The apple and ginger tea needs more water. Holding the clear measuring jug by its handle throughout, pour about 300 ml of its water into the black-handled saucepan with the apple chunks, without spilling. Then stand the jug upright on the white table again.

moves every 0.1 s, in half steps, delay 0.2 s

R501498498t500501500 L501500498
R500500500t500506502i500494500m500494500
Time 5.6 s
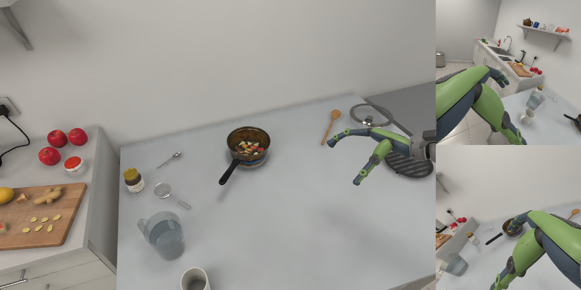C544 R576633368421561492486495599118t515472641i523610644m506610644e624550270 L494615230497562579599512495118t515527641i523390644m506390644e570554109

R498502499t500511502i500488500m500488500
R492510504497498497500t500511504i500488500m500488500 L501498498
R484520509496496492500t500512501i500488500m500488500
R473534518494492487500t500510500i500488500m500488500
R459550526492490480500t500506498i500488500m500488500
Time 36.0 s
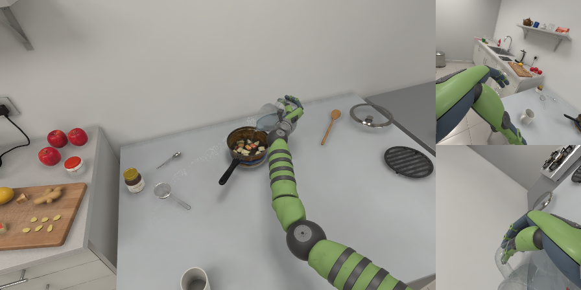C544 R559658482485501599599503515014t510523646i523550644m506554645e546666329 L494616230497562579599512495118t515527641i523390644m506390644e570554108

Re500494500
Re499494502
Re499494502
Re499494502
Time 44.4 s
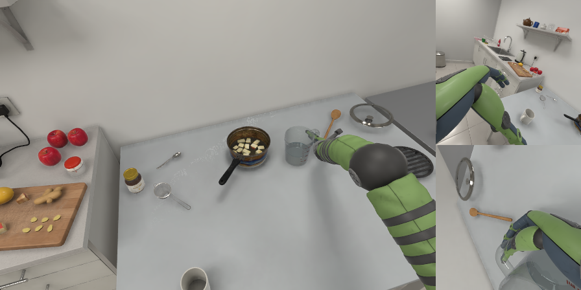C544 R589696465476517596561579501013t512525646i523550644m507555645e575606339 L494615230497562579599512495118t515527641i523390644m506390644e570554108

hold
hold
R501496498503500497500m500498499
Rt501500500m500499500
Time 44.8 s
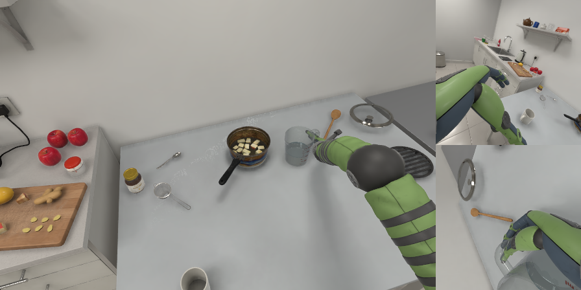C544 R589696465476517596562578501013t512525646i523550644m506555645e574607339 L494616230497562579599512495118t515527641i523390644m506390644e570554108

Rt500499500i500501500m500501500
Rt500498500i500502500m500502500
Rt500497500i500503500m500502500
Rt500496500i500503500m500502500
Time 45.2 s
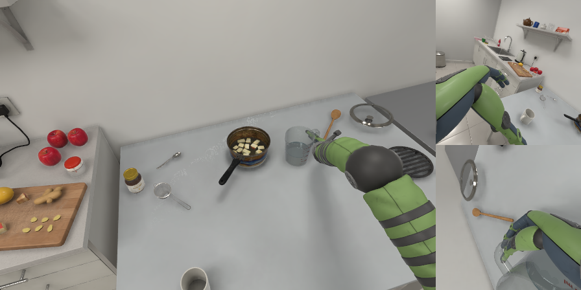C544 R589696465477516596563577503015t513524646i523551644m507557645e574607339 L494616230497562579599512495118t515527641i523390644m506390644e570554108

Rt500493500i500509500m500508499
Rt501488500i500515500m499513498
Rt502484499i500519500m499515499
Rt502484499i500517500m500514500
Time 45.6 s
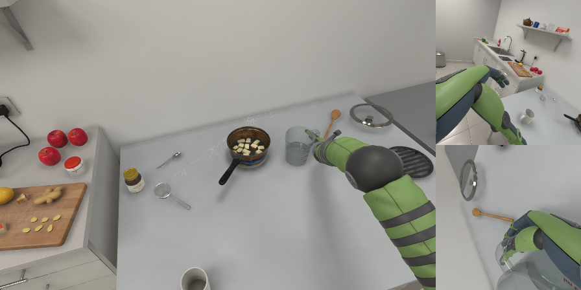C544 R589696465477516596563578502030t513517646i523560644m507564644e574607339 L494616230497562579599512495118t515527641i523390644m506390644e570554109

R501498498t501491499m500508500
Rt501497500
hold
hold
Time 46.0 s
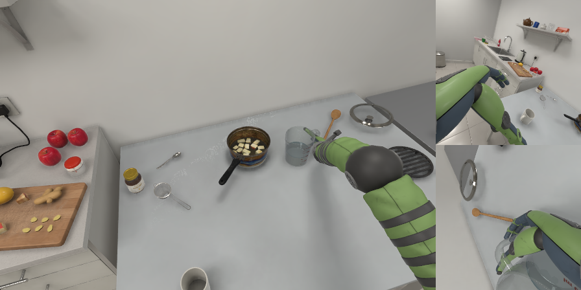C544 R589696465477516596563578502059t515503645i523577644m506577644e574607339 L494616230497562579599512495118t515527641i523390644m506390644e570554109

hold
R503498497501500498500
R506500496503496492500
R511504493505492485500
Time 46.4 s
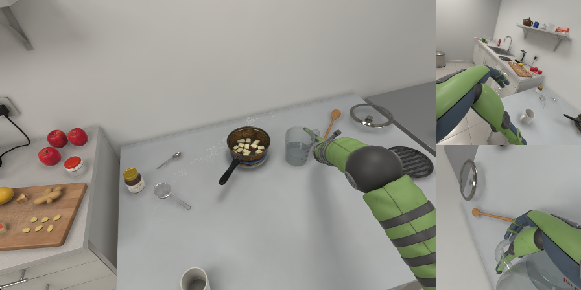C544 R589696465477516596563577502059t515504646i523577644m506577644e574607339 L494616230497562579599512495118t515527641i523390644m506390644e570554109

R514504490508488477500
R518504485508488477500
R517502481506490481500
R518498472504494489500
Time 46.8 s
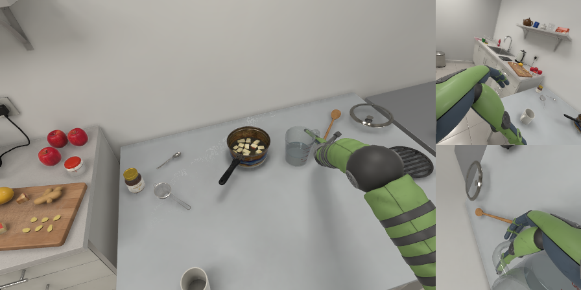C544 R591697464473516595571570508059t515504646i523577644m506577644e575608339 L494616230497562579599512495118t515527641i523390644m506390644e570554109

R522496465
R528494457
R532494450
R533488441
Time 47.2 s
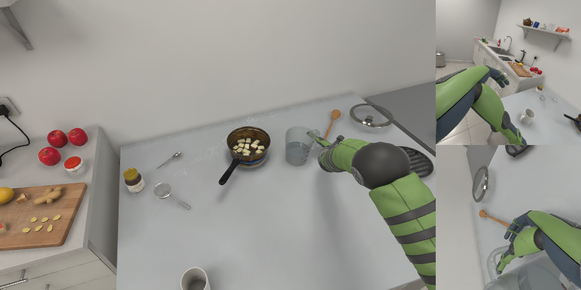C544 R594697459472516595574566511059t515504646i523577644m506577644e578604339 L494616230497562579599512495118t515527641i523390644m506390644e570554109

R528480436
R527464433
R525450434
R522434436
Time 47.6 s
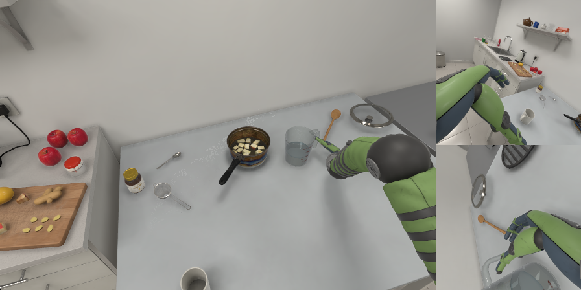C544 R599695449472515595574566511059t515504646i523577644m506577644e583596336 L494616230497562579599512495118t515527641i523390644m506390644e570554109

R519424439
R517422444
R514430452
R512448464
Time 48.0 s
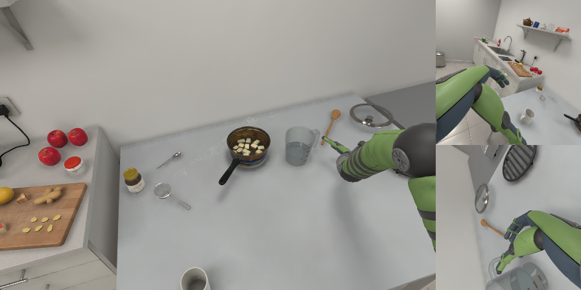C544 R602684439472515595574566511059t515504646i523577644m506577644e589583328 L494616230497562579599512495118t515527641i523390644m506390644e570554109

R508466477
hold
hold
R501496496
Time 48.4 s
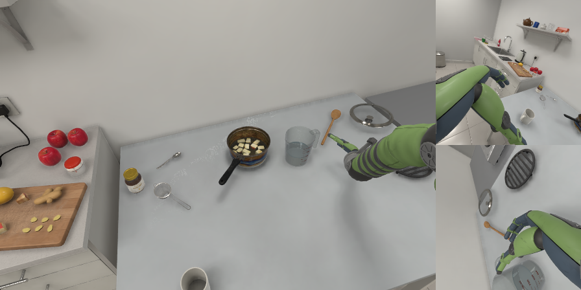C544 R603677435472516595574566511059t515504646i523577644m506577644e592577323 L494616230497562579599512495118t515527641i523390644m506390644e570554109

hold
hold
hold
hold
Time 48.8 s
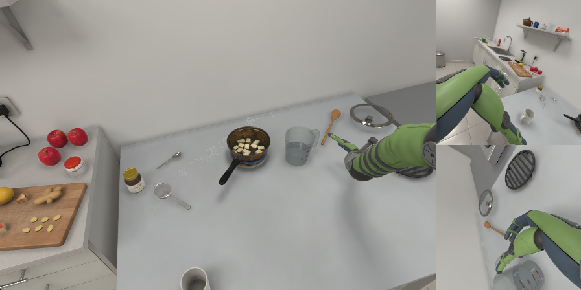C544 R603677435472515595574566511059t515504646i523577644m506577644e592577323 L494615230497562579599512495118t515527641i523390644m506390644e570554109

R500498500
hold
hold
hold
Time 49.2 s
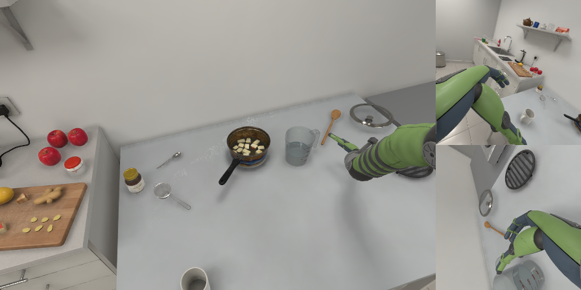C544 R603677435472515595574566511059t515504646i523577644m506577644e592577323 L494615230497562579599512495118t515527641i523390644m506390644e570554109

hold
hold
hold
hold
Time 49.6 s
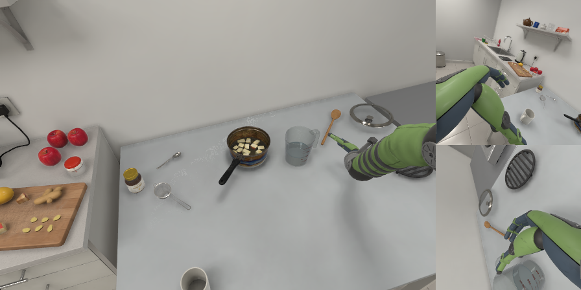C544 R603677435472515595574566511059t515504646i523577644m506577644e592577323 L494615230497562579599512495118t515527641i523390644m506390644e570554109

hold
hold
hold
hold
